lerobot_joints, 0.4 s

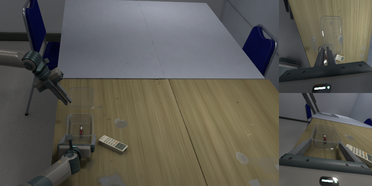R joints 27 -6 -60 60 -85 27 -83, 515 344 22, 14 95 -27, 99 -13 5, 120. L joints -28 54 16 127 42 -62 113, 456 492 120, 57 -2 -82, 82 -2 57, 12. Torso joints 773. Camera 532 -1003 1141, 15 83 -54, 99 -12 8
{"right_j1.pos": 27.4, "right_j2.pos": -6.3, "right_j3.pos": -60.3, "right_j4.pos": 60.2, "right_j5.pos": -84.9, "right_j6.pos": 27.1, "right_j7.pos": -83.4, "right_grip.pos": 94, "left_j1.pos": -28.4, "left_j2.pos": 54.5, "left_j3.pos": 15.5, "left_j4.pos": 127.0, "left_j5.pos": 42.5, "left_j6.pos": -62.5, "left_j7.pos": 112.8, "left_grip.pos": 9, "t1.pos": 773.1}

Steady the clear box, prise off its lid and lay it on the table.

{"right_j1.pos": 26.4, "right_j2.pos": 2.9, "right_j3.pos": -62.4, "right_j4.pos": 72.5, "right_j5.pos": -88.2, "right_j6.pos": 26.5, "right_j7.pos": -75.1, "right_grip.pos": 94, "left_j1.pos": -31.8, "left_j2.pos": 57.8, "left_j3.pos": 18.4, "left_j4.pos": 114.7, "left_j5.pos": 50.7, "left_j6.pos": -54.0, "left_j7.pos": 103.3, "left_grip.pos": 0, "t1.pos": 773.5}
